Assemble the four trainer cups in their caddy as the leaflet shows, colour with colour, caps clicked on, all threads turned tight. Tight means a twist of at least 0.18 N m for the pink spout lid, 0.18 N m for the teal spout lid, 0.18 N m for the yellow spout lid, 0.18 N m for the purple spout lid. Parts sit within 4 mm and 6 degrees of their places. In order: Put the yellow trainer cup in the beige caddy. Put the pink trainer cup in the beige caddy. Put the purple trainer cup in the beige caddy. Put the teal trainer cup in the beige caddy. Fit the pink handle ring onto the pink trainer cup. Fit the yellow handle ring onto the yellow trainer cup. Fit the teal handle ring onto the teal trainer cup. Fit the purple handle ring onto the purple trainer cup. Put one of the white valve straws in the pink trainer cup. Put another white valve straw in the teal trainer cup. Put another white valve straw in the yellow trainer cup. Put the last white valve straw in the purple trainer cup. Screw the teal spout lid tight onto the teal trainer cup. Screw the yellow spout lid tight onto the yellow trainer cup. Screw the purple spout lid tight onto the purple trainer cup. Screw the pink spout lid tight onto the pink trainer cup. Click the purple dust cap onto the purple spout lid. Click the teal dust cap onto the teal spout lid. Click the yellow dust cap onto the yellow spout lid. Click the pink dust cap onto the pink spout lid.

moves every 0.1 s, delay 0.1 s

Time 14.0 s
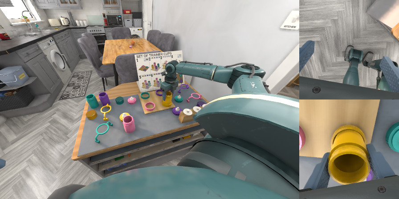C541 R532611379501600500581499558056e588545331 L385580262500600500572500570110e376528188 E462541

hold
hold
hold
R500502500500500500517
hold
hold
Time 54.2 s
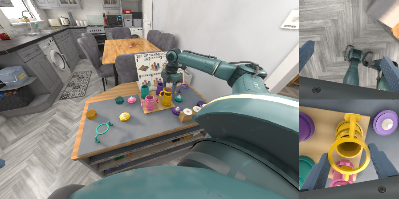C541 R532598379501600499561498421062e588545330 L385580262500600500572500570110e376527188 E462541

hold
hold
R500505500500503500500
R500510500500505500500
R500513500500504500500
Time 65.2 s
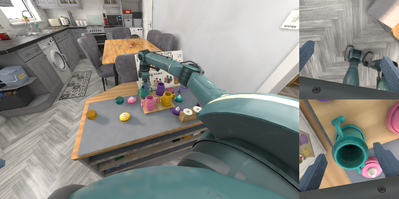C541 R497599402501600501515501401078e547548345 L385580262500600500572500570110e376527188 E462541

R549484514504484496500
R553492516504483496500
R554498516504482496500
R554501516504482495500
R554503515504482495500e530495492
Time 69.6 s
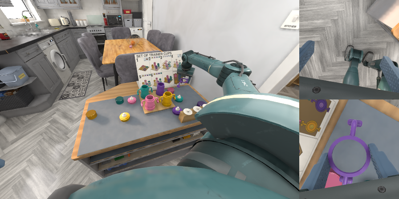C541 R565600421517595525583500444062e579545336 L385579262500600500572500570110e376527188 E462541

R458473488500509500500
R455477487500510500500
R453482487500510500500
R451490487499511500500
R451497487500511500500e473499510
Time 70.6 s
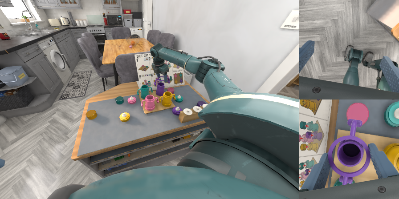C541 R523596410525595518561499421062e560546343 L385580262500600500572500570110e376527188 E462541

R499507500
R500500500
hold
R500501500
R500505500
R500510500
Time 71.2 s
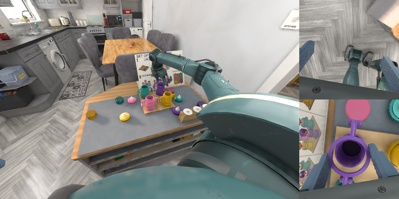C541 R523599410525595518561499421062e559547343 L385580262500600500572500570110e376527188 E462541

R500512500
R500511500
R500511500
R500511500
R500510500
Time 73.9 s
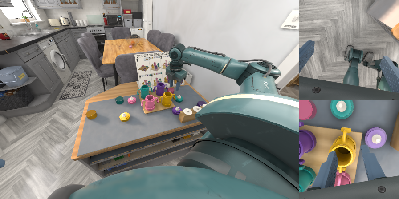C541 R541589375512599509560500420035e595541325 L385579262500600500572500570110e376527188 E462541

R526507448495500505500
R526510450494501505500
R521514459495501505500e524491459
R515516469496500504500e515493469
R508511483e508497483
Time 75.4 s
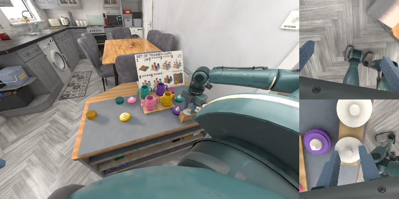C541 R556606346501600499560499420031e613533300 L385580262500600500572500570110e376527188 E462541

hold
hold
R500500500500500500468
hold
hold
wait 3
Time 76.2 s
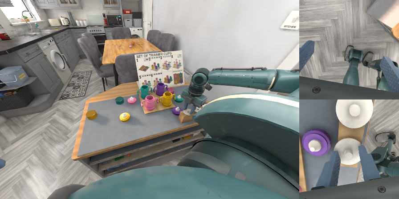C541 R556607345501600499560499420024e613533300 L385580262500600500572500570110e376527188 E462541

hold
hold
hold
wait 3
R500489500
R500476500
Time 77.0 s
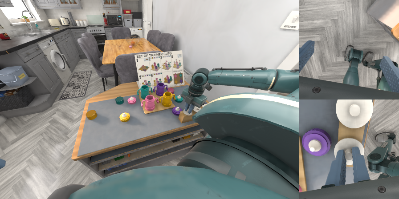C541 R556606345501600499560499420012e613533300 L385580262500600500572500570110e376527188 E462541

R500461500
R498453501
R489451505
R478456510
R465466516
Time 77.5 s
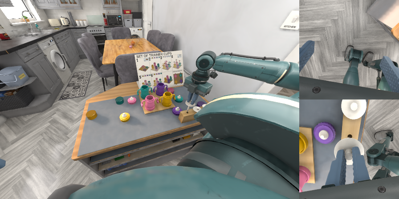C541 R553585347501600499560499420012e611534303 L385580262500600500572500570110e376527188 E462541

R456476520
R451485522
R450490523
R449495523
R449500523
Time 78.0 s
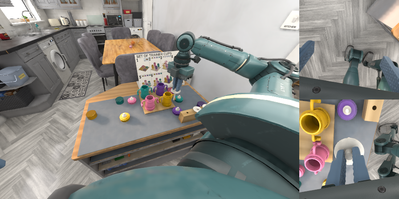C541 R530575358501600499560498420012e592541328 L385580262500600500572500570110e376527188 E462541

R449505523e453506532
R451509522
R455518520
R464529517
R479535511
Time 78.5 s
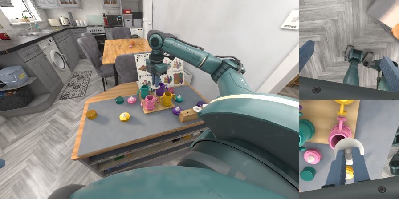C541 R505580369501600499560498420012e570545341 L385580262500600500572500570110e376527188 E462541

R493533504
R500521500
R501509500
hold
hold
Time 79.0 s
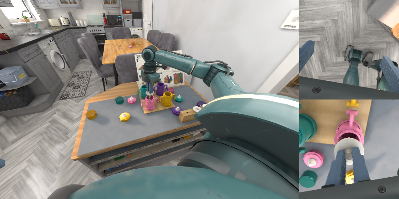C541 R501591371501600499560499420012e569548341 L385580262500600500572500570110e376527188 E462541

R501512500
R501522499
R500523500
R500515500
R500509500
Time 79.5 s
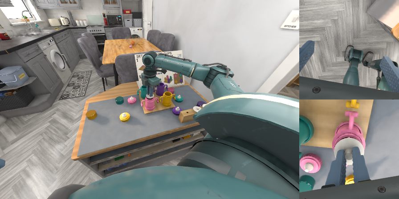C541 R502598370501600499560499420012e570550340 L385580262500600500572500570110e376527188 E462541

R500505500
hold
hold
R500501500501500500517
hold
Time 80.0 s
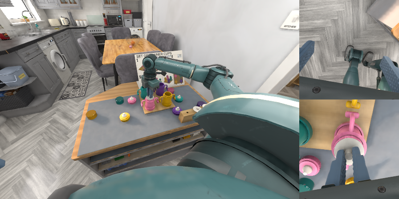C541 R502600370501600500560499420013e570551340 L385580262500600500572500570110e376527188 E462541

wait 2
R500500500
hold
R500494500
R501484500
R510474497
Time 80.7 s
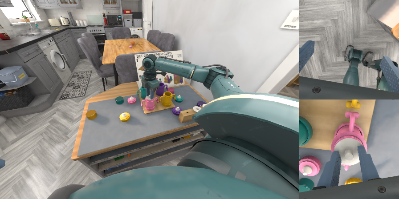C541 R502600370501600500560499420029e570550340 L385580262500600500572500570110e376527188 E462541

R525470493
R539473489
R548483486499499500500
R553492485
R555497485
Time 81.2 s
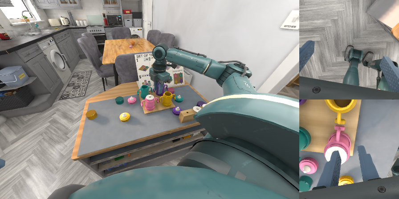C541 R519587366501600500560500420029e587544331 L385580262500600500572500570110e376527188 E462541

R555500485
R554503484
R554505484
R554507485e532483455
R554510485e528485453
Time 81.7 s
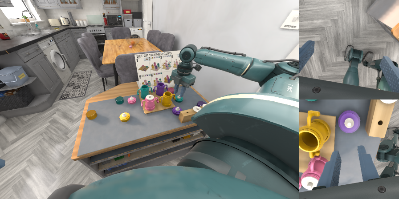C541 R544587358501600499560499420029e605536314 L385580262500600500572500570110e376527188 E462541

R553513485e523487454
R547515487e517487460
R537517490e511490470
R523514494e506494482
R510507497e502498493
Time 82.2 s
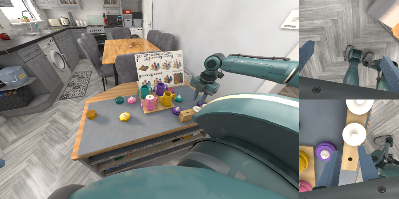C541 R569594351500600499560499420029e615529293 L385579262500600500572500570110e376527188 E462541

Re501501498
hold
hold
hold
R500510501
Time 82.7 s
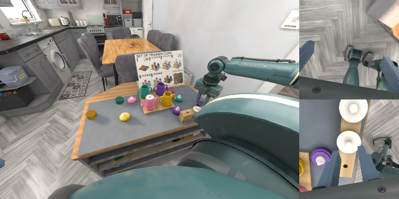C541 R572596350501600499560499420029e616529291 L385579262500600500572500570110e376527188 E462541

R500519501
R500523500
R500520500
R500514500
R500509500
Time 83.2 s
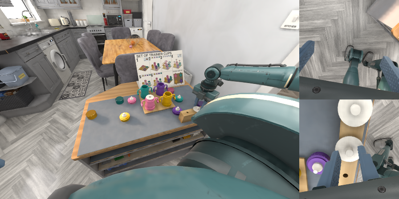C541 R572605350501600499560499420029e615529293 L385579262500600500572500570110e376527188 E462541

hold
hold
hold
R500500500500500500471
hold
hold
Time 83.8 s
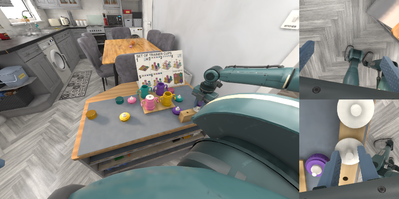C541 R572606350501600499560499420020e615529294 L385579262500600500572500570110e376527188 E462541

hold
hold
hold
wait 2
R500489500
R500477500
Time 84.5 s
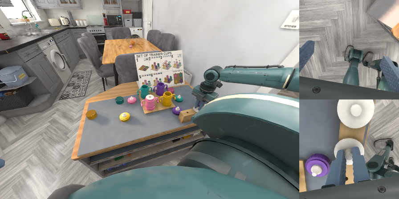C541 R572606350501600499560499420012e615529294 L385579262500600500572500570110e376527188 E462541

R500463500
R498455501
R489454506e499505506
R478459513e494510522
R467469521e486514539
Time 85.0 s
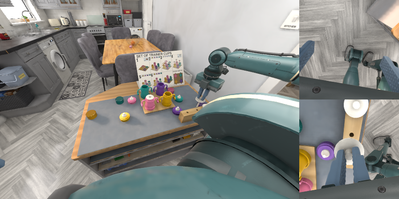C541 R569586352501600499560499420012e615529292 L385579262500600500572500570110e376527188 E462541

R459478526
R455485529
R454489529
R454492529
R454495528
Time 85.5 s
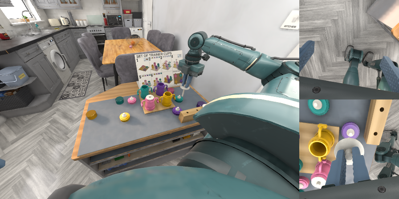C541 R545576367501600499560498420012e600538320 L385580262500600500572500570110e376527188 E462541

R454497528
R454498529
R453499530
R453500529501499500500
R454502529
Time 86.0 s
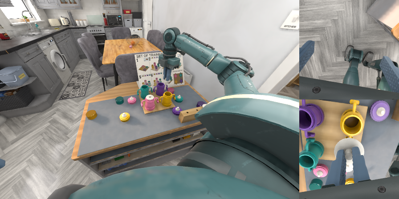C541 R521575382501600498560498420012e575544338 L385580262500600500572500570110e376527188 E462541

R454504529e450499518
R454507529e448496515
R455510529e447495511
R460518527
R466526523
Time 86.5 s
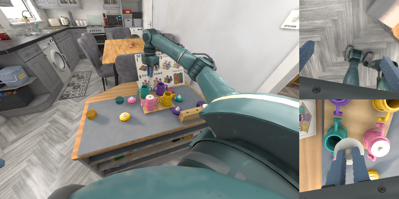C541 R498579397501600498561498421012e548543345 L385579262500600500572500570110e376527188 E462541

R480531514
R493531506
R501520502
R502508501
hold
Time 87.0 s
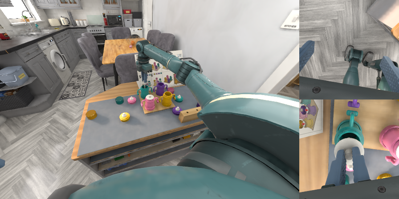C541 R492591400501600499561499421012e541547345 L385579262500600500572500570110e376527188 E462541

hold
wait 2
R500512499
R500523499
R501523500
R500515501
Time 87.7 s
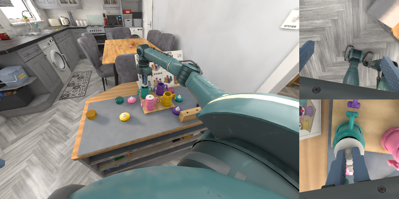C541 R493597400501600499561499421012e542550345 L385579262500600500572500570110e376527188 E462541

R500508500
R499506500
hold
R500501500
hold
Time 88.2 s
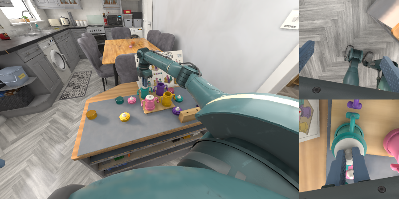C541 R493600400501600499561499421012e542551345 L385579262500600500572500570110e376527188 E462541

hold
R500501500500500500517
hold
hold
R500500500
R500498500
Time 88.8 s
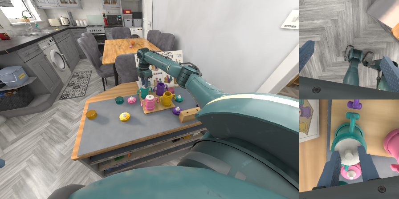C541 R493600400501600499561499421029e542551345 L385579262500600500572500570110e376527188 E462541

R501490500
R503479498
R516473492
R530474486e539492498
R542480481e552493494
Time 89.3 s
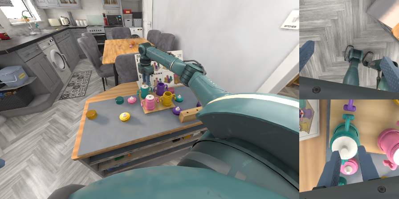C541 R499590397501600500561499421029e551548345 L385580262500600500572500570110e376527188 E462541

R547487478e554497490
R550493476e555500485
R550496476e555497480
R550498476499501500500
R550499476
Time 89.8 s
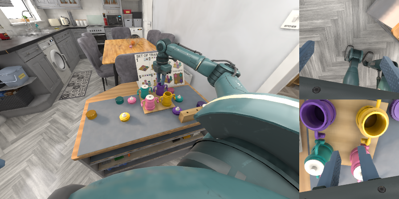C541 R521586387501600500561500421029e573547339 L385579262500600500572500570110e376527188 E462541

R551501477
R551502477
R550503476
R550504476
R550505477
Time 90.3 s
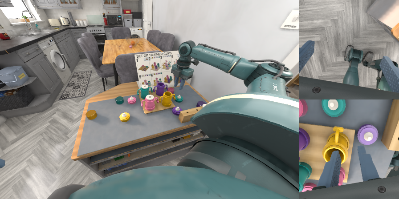C541 R550587373501600500560499420029e601538319 L385580262500600500572500570110e376527188 E462541

R550506477
R549507477
R549508477e521482458
R548510477500501500500
R547512478
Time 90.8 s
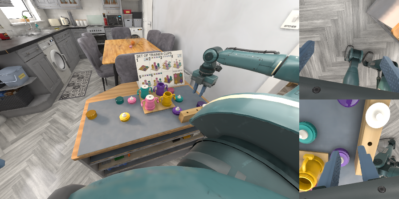C541 R575591361500600499560499420029e613527297 L385579262500600500572500570110e376527188 E462541

R539513482
R528514487
R515509493
hold
hold
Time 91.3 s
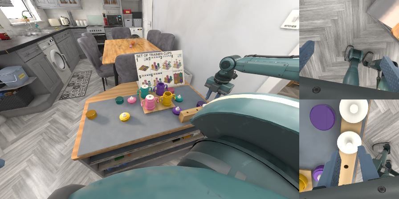C541 R588596355500600499560499420029e616524288 L385579262500600500572500570110e376527188 E462541

hold
R499510500
R499519500
R499523500
R500520500
R500514500
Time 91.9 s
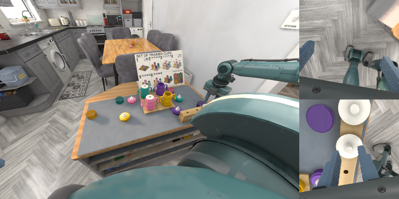C541 R587603355500600499560499420029e615524290 L385579262500600500572500570110e376527188 E462541

R500508500
hold
R500501500
hold
R499500500500500500471
hold
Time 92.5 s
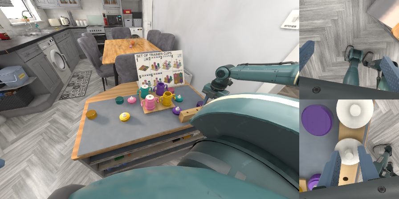C541 R588606355501600499560499420029e615525291 L385579262500600500572500570110e376527188 E462541

R500500500
hold
hold
hold
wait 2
R500489500
